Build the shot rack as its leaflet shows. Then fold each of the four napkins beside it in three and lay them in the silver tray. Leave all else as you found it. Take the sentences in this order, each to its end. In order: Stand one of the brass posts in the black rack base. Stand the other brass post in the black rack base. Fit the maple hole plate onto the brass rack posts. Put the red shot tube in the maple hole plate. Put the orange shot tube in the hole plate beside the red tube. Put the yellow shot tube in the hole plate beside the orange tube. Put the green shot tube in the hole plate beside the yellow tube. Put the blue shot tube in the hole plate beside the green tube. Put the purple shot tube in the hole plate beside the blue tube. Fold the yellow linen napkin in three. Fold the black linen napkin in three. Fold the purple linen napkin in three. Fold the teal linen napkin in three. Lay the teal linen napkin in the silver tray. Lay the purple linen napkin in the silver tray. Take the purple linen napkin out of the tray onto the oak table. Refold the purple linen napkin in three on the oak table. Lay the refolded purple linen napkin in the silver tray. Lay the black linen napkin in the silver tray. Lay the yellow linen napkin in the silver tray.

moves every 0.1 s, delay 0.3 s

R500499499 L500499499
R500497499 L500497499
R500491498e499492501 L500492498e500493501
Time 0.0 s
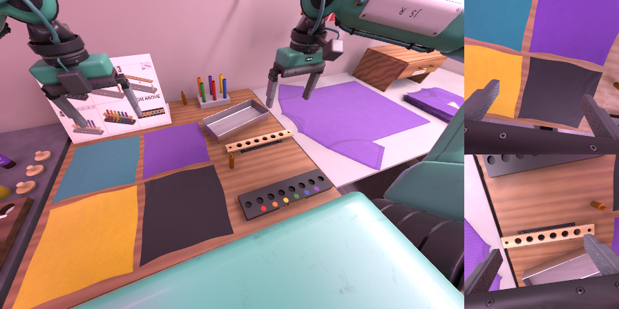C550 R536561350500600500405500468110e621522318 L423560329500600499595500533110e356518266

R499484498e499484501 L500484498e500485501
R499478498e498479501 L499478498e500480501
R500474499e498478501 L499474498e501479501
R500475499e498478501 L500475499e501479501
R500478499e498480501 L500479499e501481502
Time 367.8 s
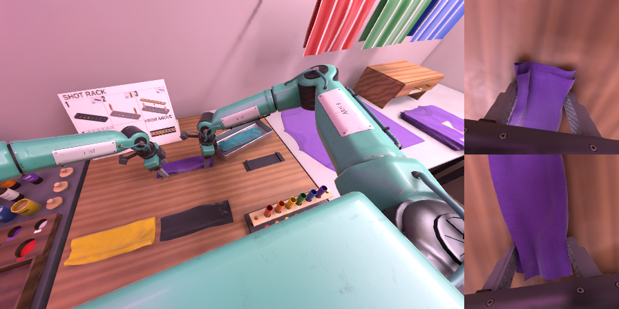C550 R464649366483598496473500596065e557555356 L421650352516599505473500596063e359556282

R501499499500500500497
L500499499500500500497
R500499500500500500497
L501500500500500500497
R501500499500500500497
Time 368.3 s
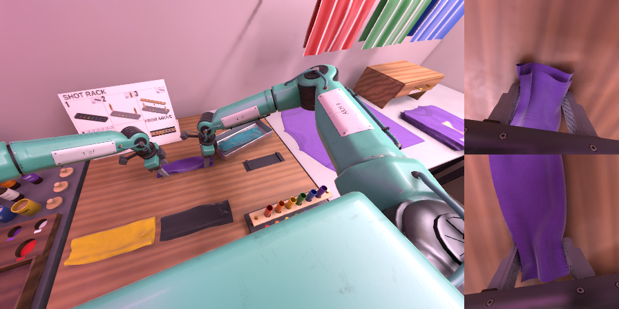C550 R464649366483598495473500596056e557555356 L421650352517598505473499596057e359556282

L501499499500500500497
R501499499500500500497
L500499499500500500497
R500499499501500500497
L500499499500500500497
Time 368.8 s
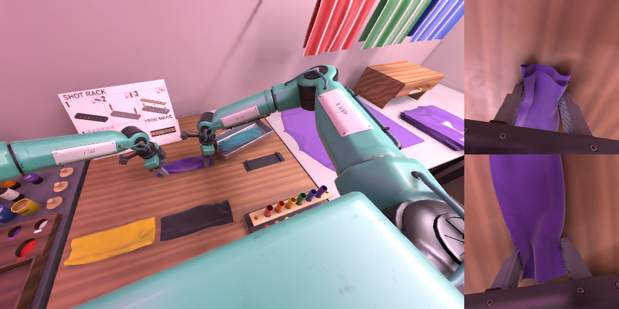C550 R464649366483598495473500596050e557555356 L421650352517598505473500596048e359556282

R500500499500500501497
L501499499500500500497
R501499499500500500497
L501499500501500500497
R500500499500500500497
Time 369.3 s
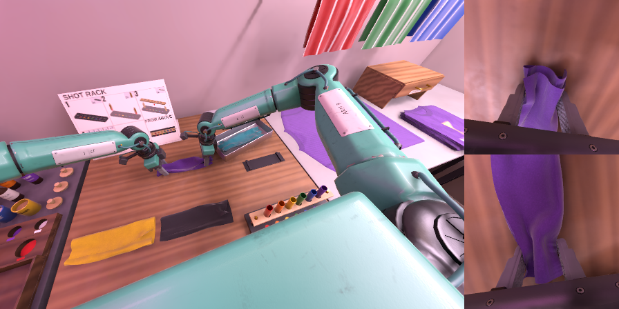C550 R464649366483598495473500596041e557555356 L421650352517598504473500596042e359556282

L500499499500500500497
R501499499500500500497
L500500499500500500497
R500500500500500500497
L501499499500500501497
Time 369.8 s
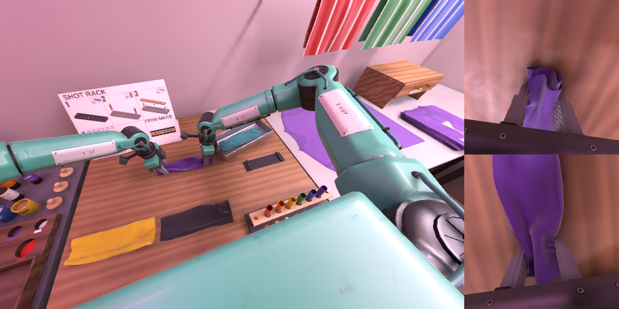C550 R464649366483598495473500596035e557555356 L421650352517598505473500596033e359556282

R501499499501500500497
L500499500500500500497
R501500499500500500497 L500499499
L501499499500500500497
R500500499500500500497 L501499499
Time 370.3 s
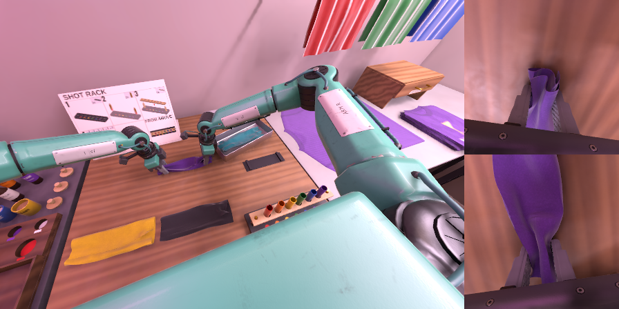C550 R464649366483598495473500596027e557555356 L421650352516599505473500596027e360556282

L500499499500500500497
R500500500500500500497
L500499499500500500497
R500500499500500500497
L501500500500500500497
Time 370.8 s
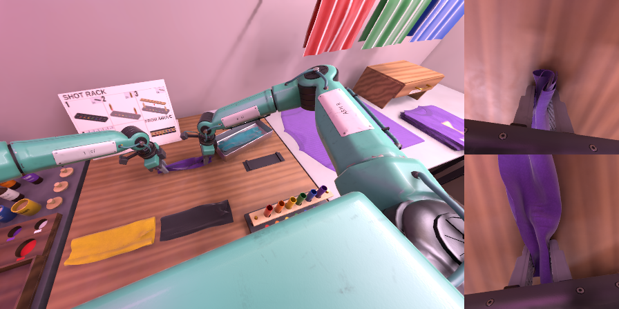C550 R464649366483598495473500596021e557555356 L421650352516599505473500596018e359556282

R501500499501500500497
L501499499501500500497
R501500499500500500497
L500499499500500500500
hold
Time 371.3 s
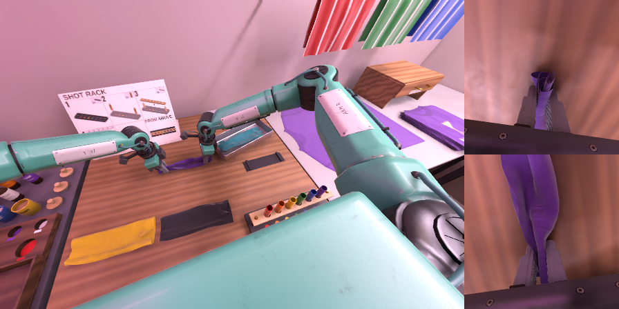C550 R464649366483598495473500596013e557555356 L421650352517599504473500596013e359556282

hold
hold
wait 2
R500493500 L500493499
R501485500 L500485499
R501475499e504485499 L501475499500500500497
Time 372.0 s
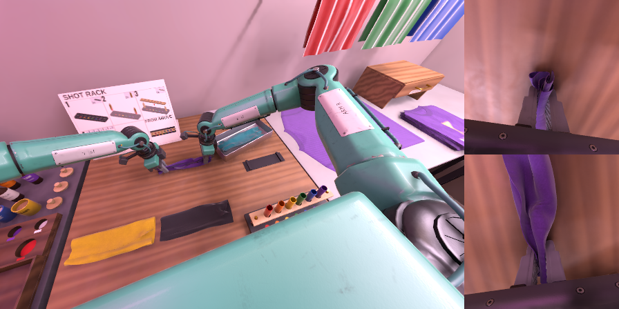C550 R464649366483599495473500596011e557555356 L421650352517598505473500596011e359556282

R501468499e504482499 L501468499500500500509e499482497
R501463499e506481498 L501463499500500500497
R502464500 L502464499500500501497
R501478500 L502477499
R500492499
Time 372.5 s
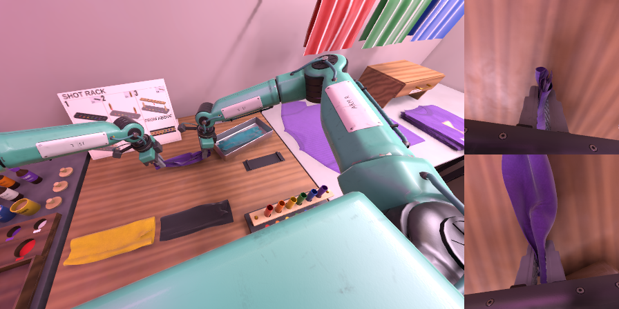C550 R464637366483598495473500596011e559549355 L421638352517598505473500596010e358551280

hold
hold
R501499499
hold
hold
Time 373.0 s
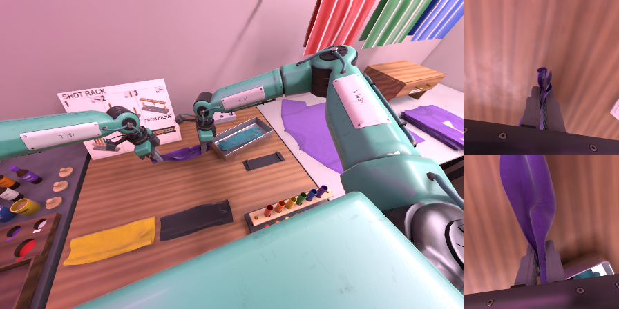C550 R464629366483598495473500596011e561543354 L421630352516599505473500596005e358545279

hold
R502494501500499500500 L502493501
R505488503 L505487502500499500500
R512484508500499500500 L513484505500498500500
R519484513500498501500 L520485509500498500500
R525489518500497501500 L526489513500497500500
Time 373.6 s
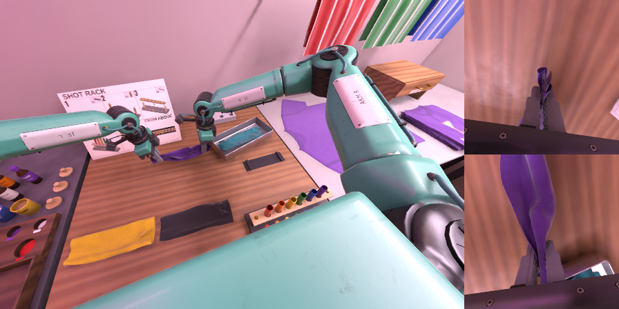C550 R465628366483598495473500596011e561543354 L422629352516599505473500596005e358545279

R528495520500496500500 L531494515500496500500
R529498521500496500500e519502497 L532498515500496500500
R529499521500496500500 L531499514500496500500
R529499521501496500500 L531499514501496500500
R529500520501496500500 L532499514501496500500e526502521
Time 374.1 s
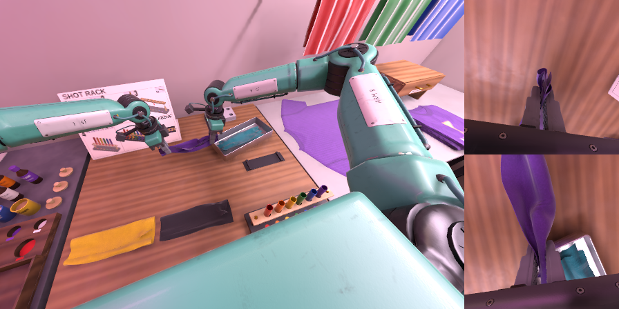C550 R475622374483598494468500595011e571542353 L433623358516599505468500595005e365542287

R529500520500496500500 L532499514500496500500e528502521
R529499520500496499500 L532499515500496500500e529503520
R528499520500496499500 L531500515501496499500e528504518
R528499521501496500500 L531499514501496499500e529503517
R528499520501496500500 L530499514501496500500
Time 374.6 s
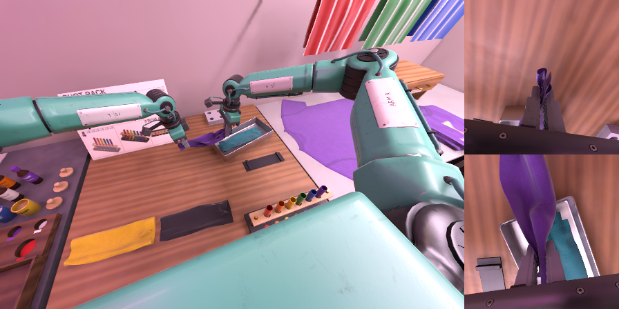C550 R490623384483598493462500592011e582544350 L449624365515599507462500592005e379543297

R528498520500496500500 L531498515501496500500
R527499521500496500500 L531499515500496500500
R527499521501496500500 L531499514500496500500
R528499520501496500500 L531499514501496500500
R528499519500496499500e501502500 L531499514501496500500
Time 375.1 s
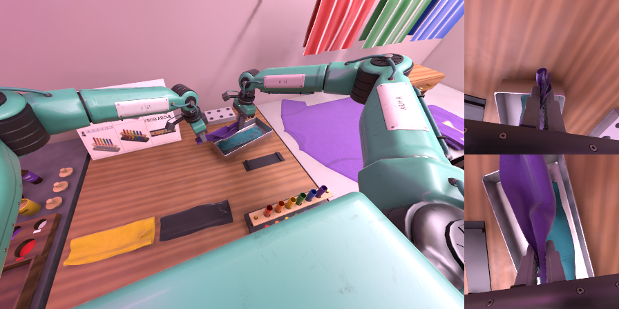C550 R507622396484598492454500589011e590546347 L468623374515599508454500589005e394544306

R527503519500496499500e500503500 L531503514501496500500
R524507519501496500500e498507502 L528508513501496500500
R519518514 L520517510500497500500
R511526507500499500500 L513527506
R504530502 L505531502501499499500
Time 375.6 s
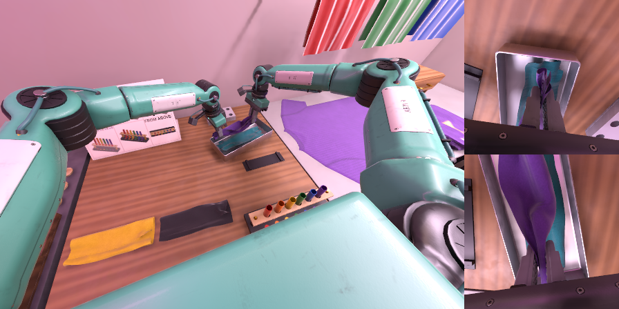C550 R523623408485598490447500585011e593548346 L485624382514599509447500585005e413547312

R500529500 L500529499
R499523499 L498523498
R499515498 L500515498
R500507498 L500507498
L500501499
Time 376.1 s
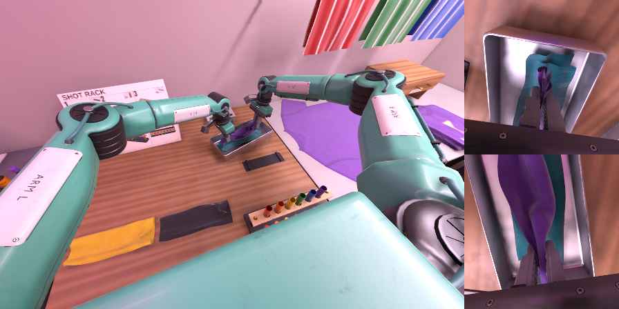C550 R529637412485598490445500583011e592555346 L492638385515598509445500583005e422557314

hold
hold
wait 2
R499498498 L499499498
L498498497
R499498498
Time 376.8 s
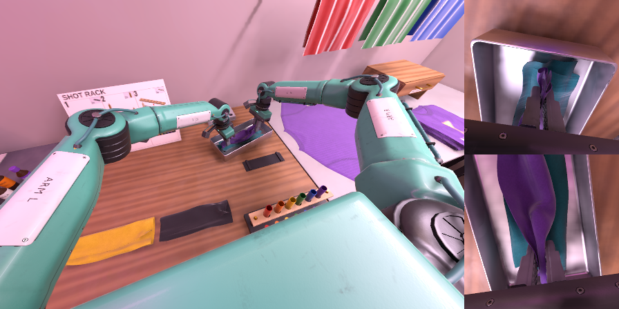C550 R529642412485598490445500584011e591557347 L492643385515598510445500583005e423560314

hold
L500499499
hold
R499499499500499500540 L500499498500500500540
R499499498500499500540 L499499498500500500540
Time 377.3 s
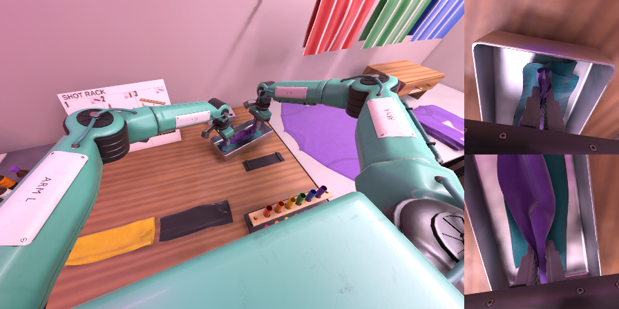C550 R529642412485598490445500584011e591557347 L491643385515598510445500583005e422560314

R500499498500500500540 L499499498500500500540
R500498498501500500540 L500499498500500500540
R500498499501500500528 L500499498500500500538
hold
hold
